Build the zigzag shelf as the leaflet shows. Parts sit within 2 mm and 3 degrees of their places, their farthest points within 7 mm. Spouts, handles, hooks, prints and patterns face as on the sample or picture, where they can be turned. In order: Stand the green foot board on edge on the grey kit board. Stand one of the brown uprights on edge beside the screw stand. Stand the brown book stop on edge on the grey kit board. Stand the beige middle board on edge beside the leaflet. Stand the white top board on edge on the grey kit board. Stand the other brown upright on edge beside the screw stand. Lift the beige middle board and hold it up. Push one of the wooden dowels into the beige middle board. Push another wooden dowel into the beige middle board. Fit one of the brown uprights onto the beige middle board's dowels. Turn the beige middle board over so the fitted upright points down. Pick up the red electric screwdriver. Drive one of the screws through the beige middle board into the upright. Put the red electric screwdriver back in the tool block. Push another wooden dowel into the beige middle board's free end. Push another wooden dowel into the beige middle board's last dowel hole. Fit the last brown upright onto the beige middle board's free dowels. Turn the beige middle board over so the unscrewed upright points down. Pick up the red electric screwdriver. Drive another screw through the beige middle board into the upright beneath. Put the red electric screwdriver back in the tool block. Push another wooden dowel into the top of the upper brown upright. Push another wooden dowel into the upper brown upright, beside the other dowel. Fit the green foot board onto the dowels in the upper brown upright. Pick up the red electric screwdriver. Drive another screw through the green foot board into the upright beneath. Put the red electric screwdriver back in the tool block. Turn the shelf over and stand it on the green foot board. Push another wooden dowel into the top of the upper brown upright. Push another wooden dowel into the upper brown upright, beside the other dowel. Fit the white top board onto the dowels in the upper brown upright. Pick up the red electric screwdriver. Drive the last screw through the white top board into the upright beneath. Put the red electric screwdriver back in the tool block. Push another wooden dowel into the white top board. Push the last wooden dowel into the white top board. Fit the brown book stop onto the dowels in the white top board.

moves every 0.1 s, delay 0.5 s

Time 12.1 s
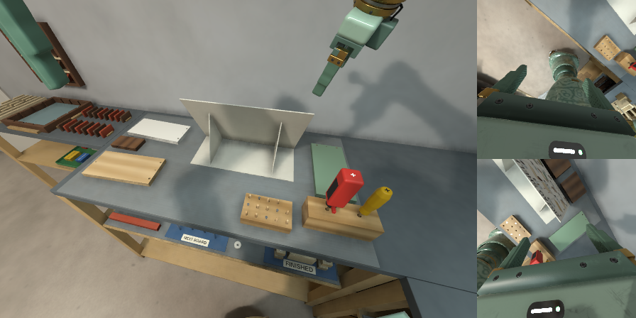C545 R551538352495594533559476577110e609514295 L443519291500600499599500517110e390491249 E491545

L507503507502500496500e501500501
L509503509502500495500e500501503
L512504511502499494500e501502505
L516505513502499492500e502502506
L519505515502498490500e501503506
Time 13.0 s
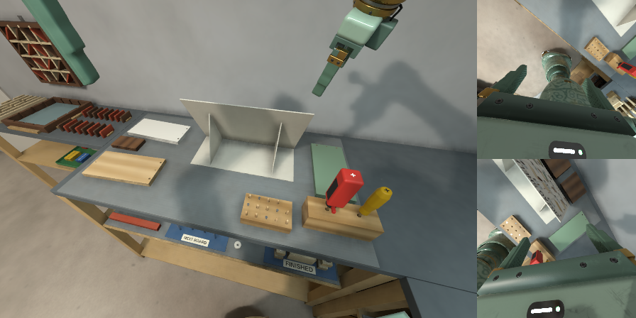C545 R551538352495594533559476577110e609514295 L449521297510599502598489518110e391492252 E491545

L535499520500492480500e502506510
L537495522499490477500e502506510
L539492523497488475500e502507510
L539488525496486473500e502508511
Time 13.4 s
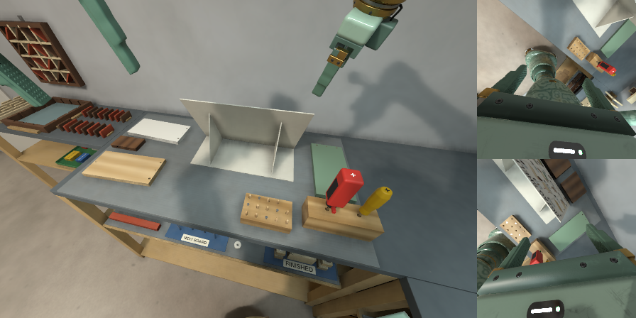C545 R551538352495594534559476577110e609514295 L459523305529596506593471523110e392494255 E491545

L538484528494484471500e502509511
L535480532492482469500e503508511
L531477536490480467500e503510512
L525474539488478466500e503510512
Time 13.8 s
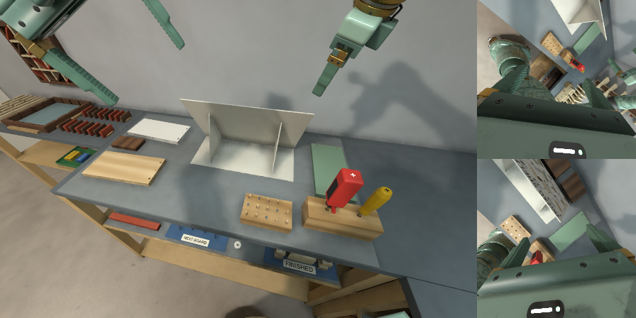C545 R551538352495594534559476577110e609514295 L475522314556582510575445536110e393496260 E491545

L518472544486477465500e503511512
L510471547485476464500e503512512
L502470550485475463500e504512512
L493468552485474462500e506510512
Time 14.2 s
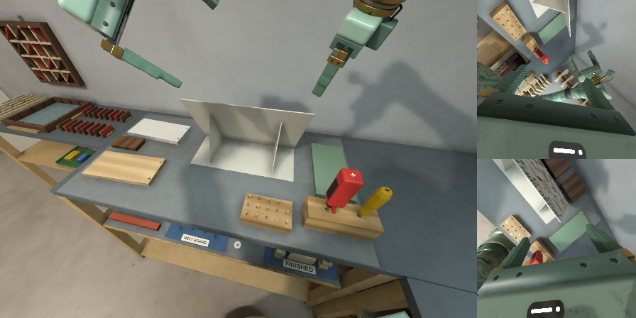C545 R551538352495594534559476577110e609514295 L490515328581554521534426558110e395499265 E491545

L485466552485474462500
L479466550486474463500
L473466547487473464500e511506512
L469471542487473467500e513503511
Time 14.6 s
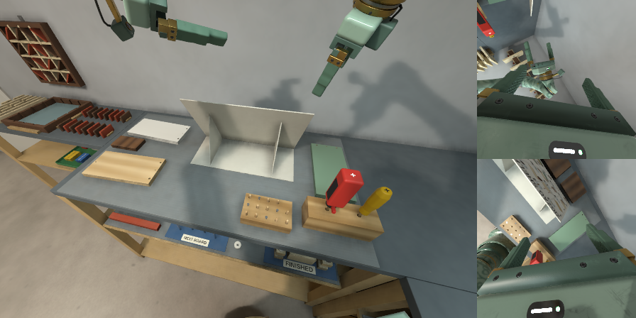C545 R551538352495594533559476577110e609514295 L495503347588516544474438574110e397503270 E491545

L468480535485474471500e514501510
L470489527484476474500e515500510
L474499521481477478500e517499510
L479509515479479482500e517501510
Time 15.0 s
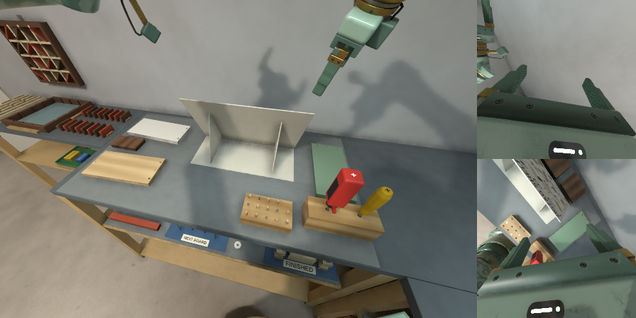C545 R551538352495594534559476577110e609514295 L487489369566486574425481563110e401506275 E491545

L484519508476482486500e516500508
L488527502474485490500e515500507
L491532496473488493500e514501507
L492535492473490497500e514501507
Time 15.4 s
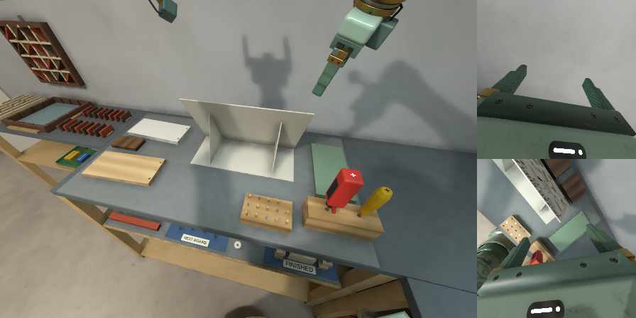C545 R551538352495594534559476577110e609514295 L474484382530488595408525532110e407506279 E491545

L492537489472492500500e513500505
L492538486472495502500e512502506
L490537484472498504500e510505506
L489535483473501506500e509505505
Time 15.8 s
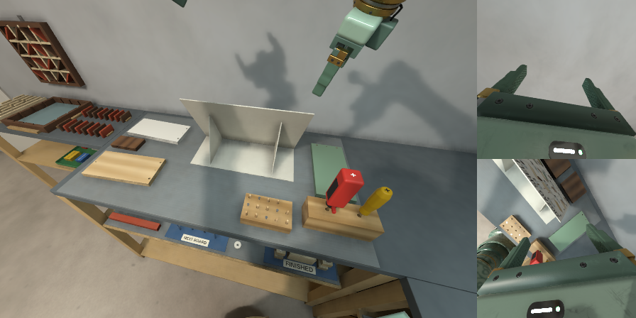C545 R551538352495594533559476577110e609514295 L469495383508521598411545497110e413506282 E491545

L488532482475503507500e508505505
L488528483477505506500e507506505
L488524484479506505500
L488521485481507505500
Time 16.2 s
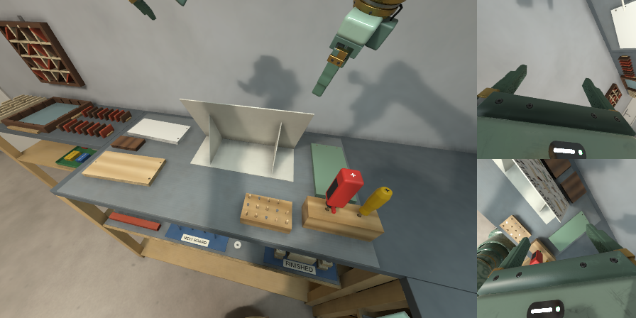C545 R551538352495594534559476577110e609514295 L465511378499557582411537473110e418508285 E491545

L489518486484508504500
L491515488486508503500
L492511490489507503500e504507504
L494509492491506502500e504505503
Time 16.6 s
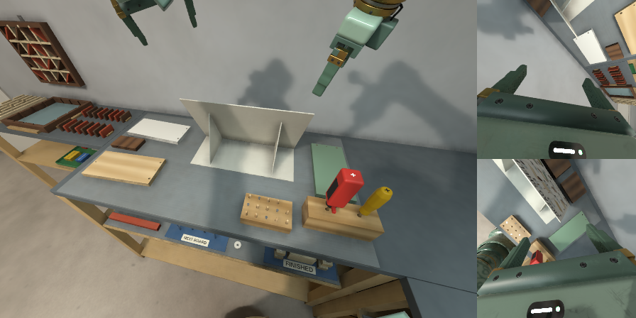C545 R551538352495594533559476577110e609514295 L460523370498581558407519470110e421510287 E491545

L496506494494505501500e502502502
L497504496496503501500
L498501497
L499501498499500500500
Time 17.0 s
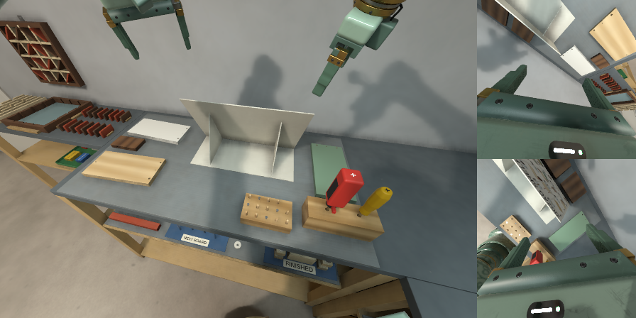C545 R551538352495594533559476577110e609514295 L456530365499592540403509478110e422512288 E491545

hold
hold
hold
hold
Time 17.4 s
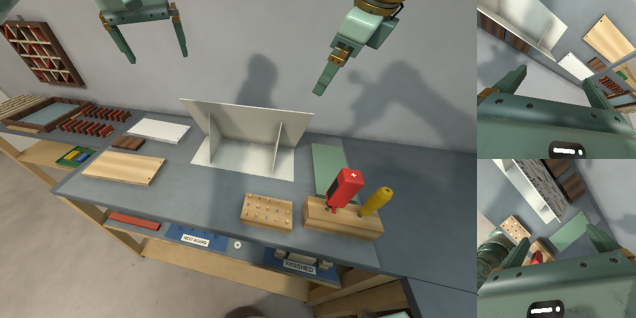C545 R551538352495594533559476577110e609514295 L454532364500594534402506482110e422512288 E491545

hold
L501498499
hold
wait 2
B501500499
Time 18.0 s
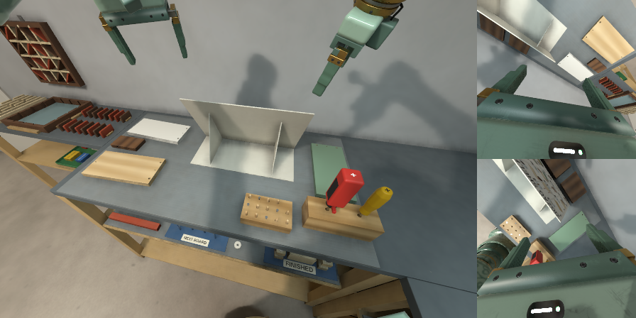C545 R551538352495594533559476577110e609514295 L454532364500594533402507482110e422512288 E491545

B503499495
L500500499 B506496487
B510494479
B513492473
B516491467
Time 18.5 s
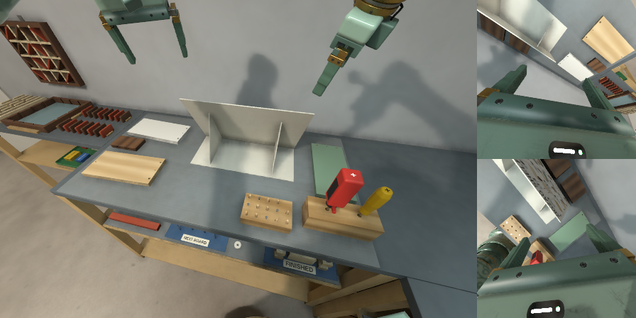C545 R551538352495594533559476577110e609514295 L455532364500594534402507482110e423512288 E491545

B519489462
B521488459
B521488457
B521488456
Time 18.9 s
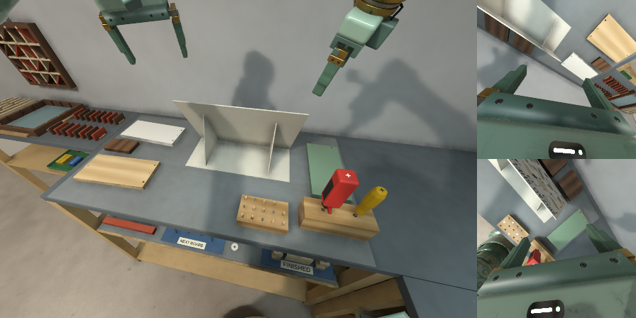C545 R551538352495594534559476577110e611514295 L455532363500594534402507482110e423512290 E491545

B521487456
B521488458
B519489461
B517490466
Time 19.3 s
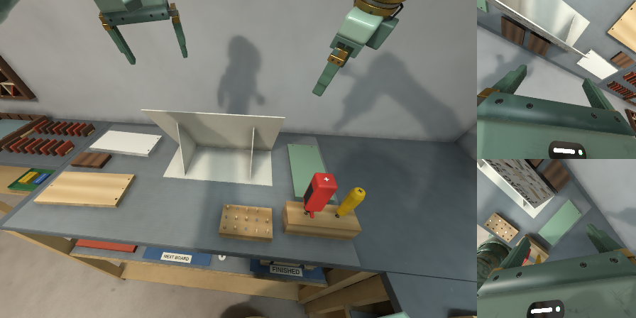C545 R551538352495594533559476577110e611514294 L455532363500594533402507482110e424512291 E491545

B514492472
B511494478
B507496485
hold
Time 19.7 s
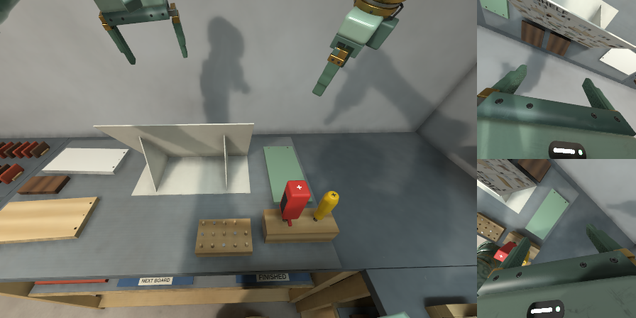C545 R551538352494594533559476577110e611514294 L455532363500594533402506482110e424512290 E491545

hold
hold
L499499499
hold
